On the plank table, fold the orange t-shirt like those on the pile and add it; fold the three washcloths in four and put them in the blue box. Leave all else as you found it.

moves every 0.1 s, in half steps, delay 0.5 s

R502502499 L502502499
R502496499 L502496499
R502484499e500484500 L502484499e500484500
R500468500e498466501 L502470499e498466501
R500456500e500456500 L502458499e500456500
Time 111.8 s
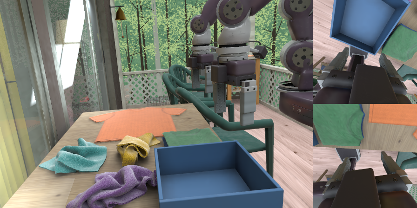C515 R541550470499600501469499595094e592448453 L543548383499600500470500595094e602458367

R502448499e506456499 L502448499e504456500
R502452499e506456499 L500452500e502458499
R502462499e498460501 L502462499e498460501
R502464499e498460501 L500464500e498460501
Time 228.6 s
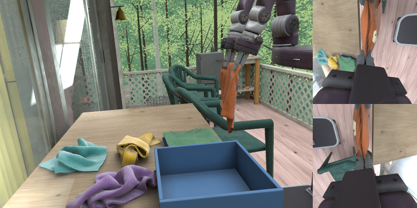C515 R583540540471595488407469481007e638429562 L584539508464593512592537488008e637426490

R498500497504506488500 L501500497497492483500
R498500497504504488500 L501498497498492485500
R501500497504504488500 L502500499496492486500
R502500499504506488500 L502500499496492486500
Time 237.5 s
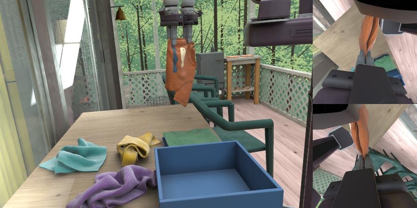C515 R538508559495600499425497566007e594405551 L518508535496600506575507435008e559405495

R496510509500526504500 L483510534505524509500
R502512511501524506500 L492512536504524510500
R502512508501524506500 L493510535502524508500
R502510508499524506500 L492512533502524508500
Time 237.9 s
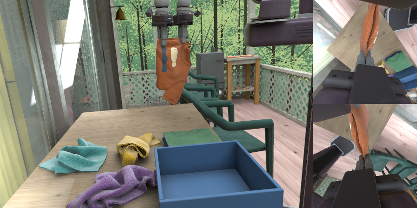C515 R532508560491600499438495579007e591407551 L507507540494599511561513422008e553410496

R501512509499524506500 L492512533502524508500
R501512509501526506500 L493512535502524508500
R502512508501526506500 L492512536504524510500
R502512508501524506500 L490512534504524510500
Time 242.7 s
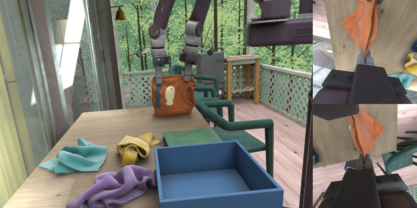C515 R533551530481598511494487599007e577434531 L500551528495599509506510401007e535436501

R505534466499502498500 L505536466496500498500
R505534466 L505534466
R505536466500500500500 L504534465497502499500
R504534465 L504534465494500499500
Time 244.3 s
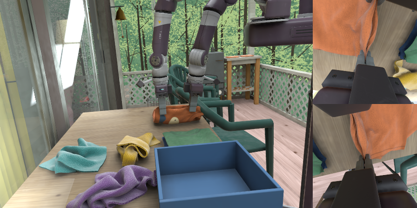C515 R535581501487598513495486599007e574463511 L502580499500600501507501400007e523456490

R505512481500500500500 L505512481
R502504492 L501504494
hold
L503500501
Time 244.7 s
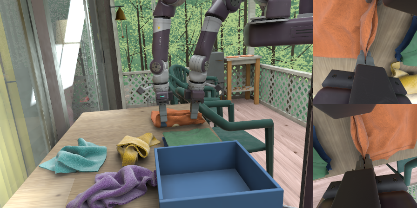C515 R535586494488598513494486599007e575470506 L502585492500600500506500400007e521461486

hold
hold
R501502502
hold
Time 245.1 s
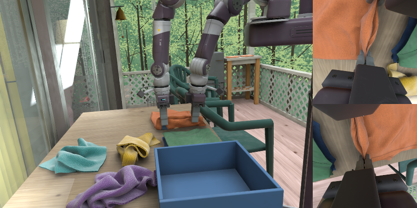C515 R535588491488598513494486599007e575474504 L503587488500600500506500400007e520463483

R501502502
hold
hold
hold
hold
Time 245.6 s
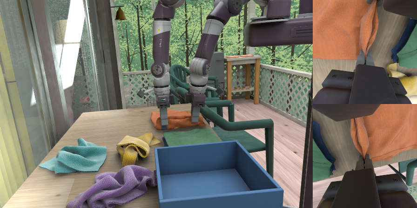C515 R535588491488598513494486599007e575474504 L503587488500600500506500400007e520463483

R502500499499500498505 L501502497500500500505
R502500496499500498510 L502502496500500500510
R501500494 L502500496
R501500494498500501509 L501500494500500500509
R501500494496500500500 L501500494
R501500494497500499509 L502502496500500500508
R502500496497500499500 L502502496
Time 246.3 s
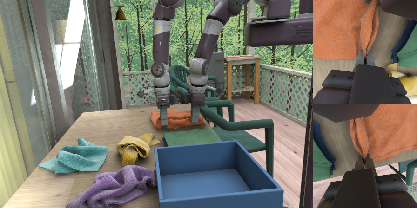C515 R535588491489599513494487599017e575474504 L503587488500600500506500400018e520463483

R503500493 L503500493
R503502489497500499500 L503500489
R503504486496500500500 L503502486
R502504485 L502504485
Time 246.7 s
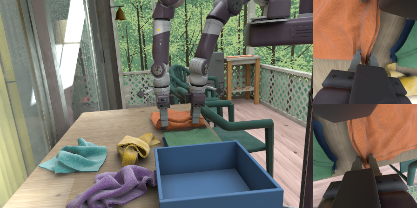C515 R535588489489599511494488599035e575474504 L503587487500600500506500400035e520463482

R503502482496500500500 L502504485
R503502482 L504504483
R504504483497500499500 L504502483
R504504483496500500500 L504502483
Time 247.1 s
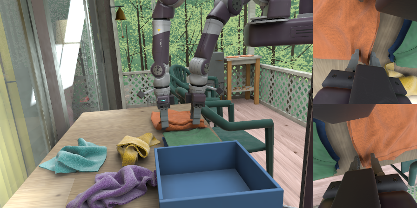C515 R535588487490599509494490599035e575474504 L503587485500600500506500400034e519463481

R502500485496500500500 L504500483
R502480492 L504480491
R503458501 L502458499
R502448503 L500448504
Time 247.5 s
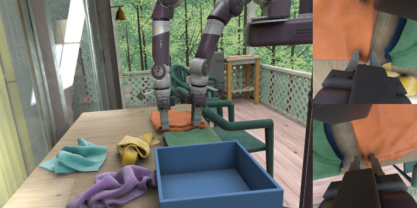C515 R536588484489599507494492600035e576475502 L503588481500600500506500400034e519463478

R502450508 L502450503500498500500
R501460525500492496500 L502460503500488500500
R502468541499486494497 L501470506500476500500
R501474551499482494500 L502474508499472498500
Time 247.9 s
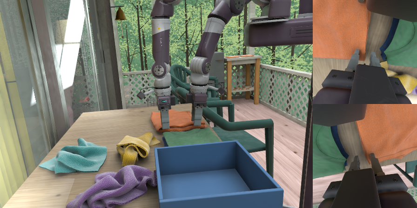C515 R536586481489599505494495600035e576474502 L503585479500600500506500400034e518461476

R500472554499482494500 L502472508499472498497
R502474553500482493500 L504474507500474500500
R501474551500482493500 L503474505500474500500
R501472551499482494500 L503474505500472500500
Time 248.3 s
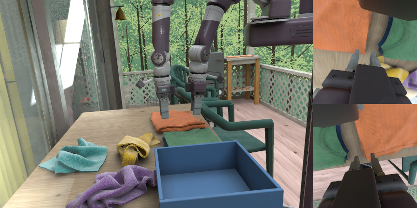C515 R536576485491599504490495599035e576463503 L504575479499600500512500401034e520451476

R501472551499482494497 L504474507500472500500
R501474551499482494500 L504474507500472500500
R501474551499480494500 L506476506499472498500
R498482546500474496500 L512482509500472500500
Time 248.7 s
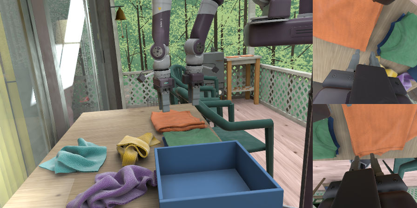C515 R535569496495600502476497597032e573454511 L504569481500600500533500405031e521446477

R494490539502470499500 L519488512500470500500
R494492536502466499500 L525492513500470500500
R494492536500466500500 L525492513500470500500
R494492536500466500500 L525492513500468500500
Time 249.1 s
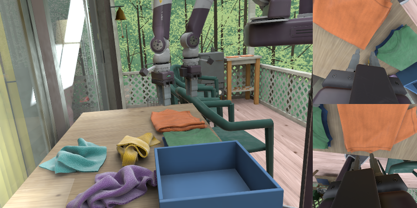C515 R535563507499600500462500593029e572448519 L504563482500600500552500415031e523440477

R494494536500466500500 L525492513499468498500
R494494536500466500500 L523492511499470498500
R494492536501466502500 L522492512500470500500
R493492537501466502500 L525494513500468500500
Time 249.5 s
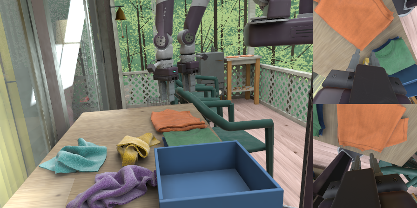C515 R534560516501600500442501581029e571445525 L508560485500600500570501429031e525436479

R493492537500466500500 L525492513500468500500
R493492535500466500500 L525492513500468500500
R494492536500466500500 L523492514500470500500
R494494536500466500500 L525492513499470498500
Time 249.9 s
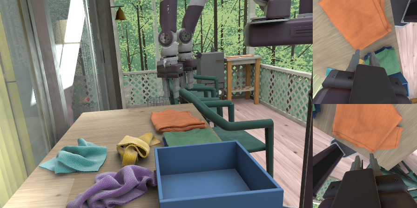C515 R532558524501600500423501563029e570443531 L513558487500600500585500447031e528434482

R494494536500468500500 L523492511499470498500
R494492536501466502500 L523494511500468500500
R494492532501468502500 L522494512500470500500
R498496520500482500500 L514496508500482500500
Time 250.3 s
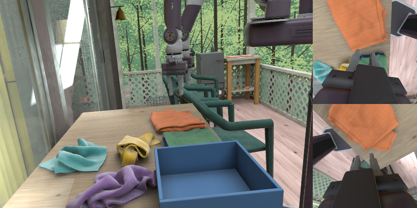C515 R530556532500600500409500541029e570442536 L518557490500600500595500470031e530431485

R500500507500494500500 Le495496508
hold
hold
hold
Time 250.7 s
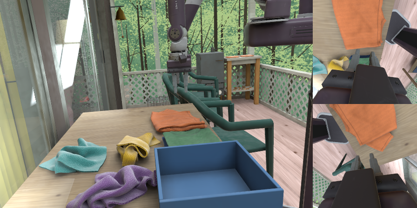C515 R529555540500600500401500516029e570441541 L523555493500600500600500493031e533429488

hold
hold
hold
L501500502
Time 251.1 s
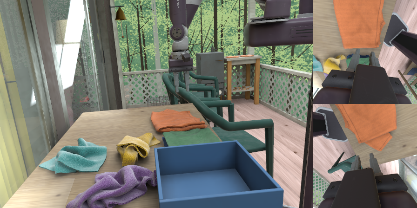C515 R528554542500600500401500511029e570441543 L524554494500600500600500498031e533429489

hold
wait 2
B501499503
B504498513
B507496527
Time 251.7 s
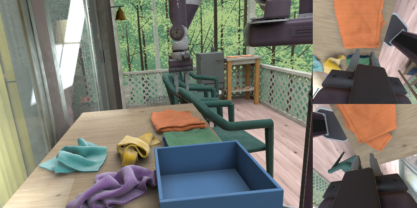C515 R528554542500600500401500511029e570441543 L524554494500600500600500498031e533429489

B511493542
B515492553
B518491562
B519489569
B520489572
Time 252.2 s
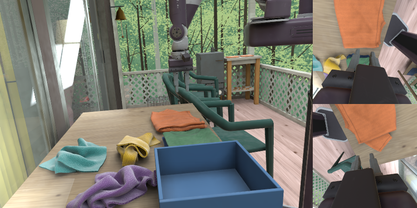C515 R527554541500600500400500510029e568441542 L523554493500600500600500500031e533428488

B521489573
B520490570
B518490565
B515491556
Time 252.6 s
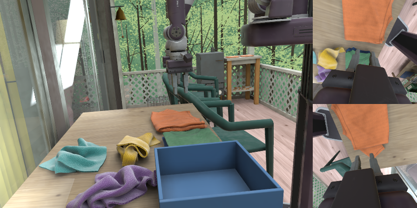C515 R517554530500600500400500494029e558441538 L521554482500600500599500515031e531428479

B512493545
B509495531
B505497517
L503502501
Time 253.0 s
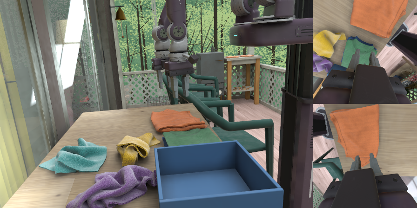C515 R506554513500600500404500473029e544441529 L520554467500600500593500536031e530428466

hold
hold
hold
hold
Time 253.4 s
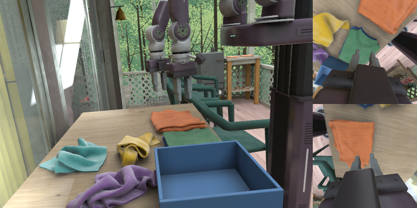C515 R501554501500600500408500460029e537441522 L521554457500600500587500549031e532428458

R501506502 L501504502
R503516501e500516500 L503516501e500516500
R503532501e500530500 L503532501e500532500
R503544501e499542498 L503546501e497544499
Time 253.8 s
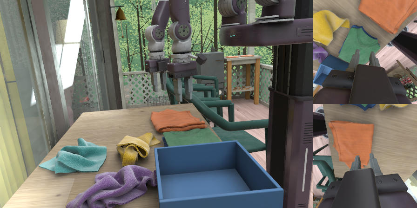C515 R501554500500600500409500459029e536441522 L522554456500600500587500549031e532428457

R500550500e499546498 L500550500e496548500
R500548500e499546498 L500548500e498546501
R501544502e500544500 L503544501e500544500
R503542501e501542502 L503542501e501542502
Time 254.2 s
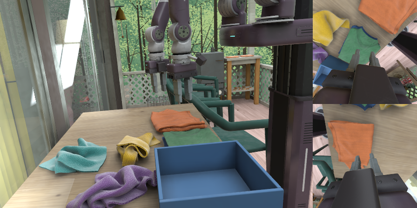C515 R501556500500600500409500459029e536442522 L521556456500600500587500549031e532430457

R502540499e500540500 L503542501e501540502
R503540501e500540500 L503540501e503540501
R503532501e504532502 L501530502e506530501
R501514502 L501514502e504514500
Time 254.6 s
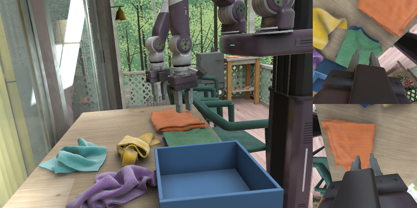C515 R501566500500600500409500459029e535452521 L521566456500600500587500549031e531440457

hold
hold
hold
hold
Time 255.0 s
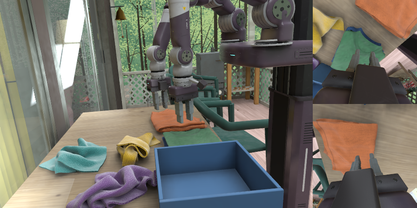C515 R501575500500600500409500459029e536461521 L522575456500600500587500549031e531449457

R520504521500506500500 L512502519500508500500
R537506541500514500500 L520504537500514500500
R543508551500516500500 L526506545500516500500
R545508550500516500500 L524504546500516500500
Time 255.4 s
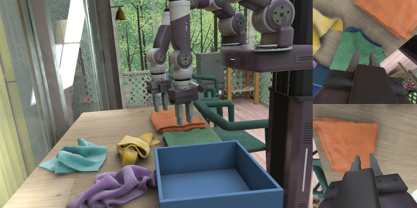C515 R501577500500600500409500459029e536463522 L521577456500600501587500549031e532451457

R545508550500516500500 L523504545501518502500
R544508548500516500500 L522504543501518502503
R544508548502516499500 L523504545502516499500
R543508551502516499500 L521502546502516499500
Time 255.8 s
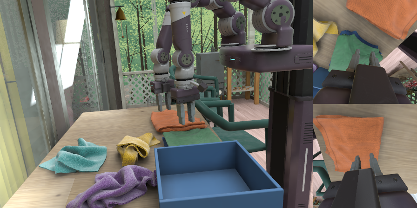C515 R506577505500600500406500465029e537461523 L524577461500600500590500544031e532451461

R542508549500516500500 L520502544502518499500
R544508548501516502500 L522504543500518500500
R544508548503516501500 L522504543500516500500
R544508548502516499500 L523504542500516500500
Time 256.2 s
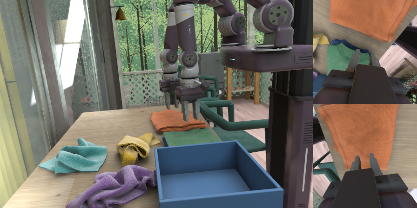C515 R515579516500600499403500476029e539457528 L529578471500600500595501531034e536452470

R544508548500516500500 L523506545500518500500
R540508546500514500500 L521506541500516500500
R525506529500508500500 L513502525
L504500507502504499500
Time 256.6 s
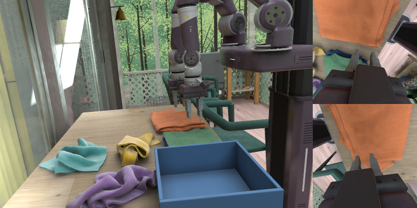C515 R524580527499600500401499489029e540455533 L534579481500600500598500519034e539452479

hold
R501502497502500499500
Re502502499 Le531504486
hold
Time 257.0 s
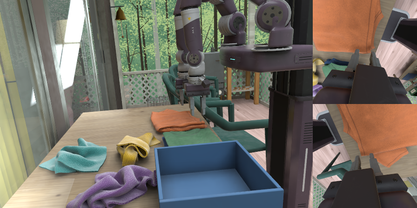C515 R533582537500600500400500500029e540455539 L539580491500600499600500507034e542453489

R503500501e515502505 Le510500496
hold
hold
R502510499 L504512502
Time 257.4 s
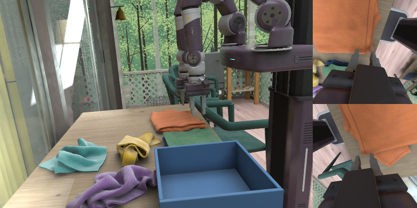C515 R533582537500600500400500500029e541455540 L539579491500600500600500506034e543453489

R502522499499498503500e507520500 L508524502e482522513
R502526499499496506500e507514500 L508528502e484524512
R502524499 L507528503
R503524498499496503500 L507528503
